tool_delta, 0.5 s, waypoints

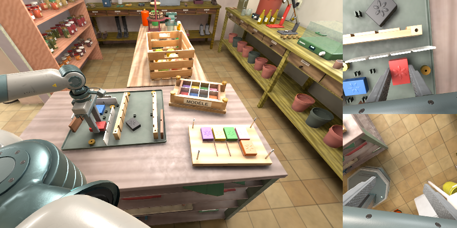R 527 390 18, 0 100 0, 83 0 -56, 128. L -346 539 464, 0 100 0, 8 0 -100, 46. Base. Head 34 45. Camera 1421, 0 71 71, 100 0 0

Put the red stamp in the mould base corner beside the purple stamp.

R500500500500500500500 L559519419500500478496 B500500500
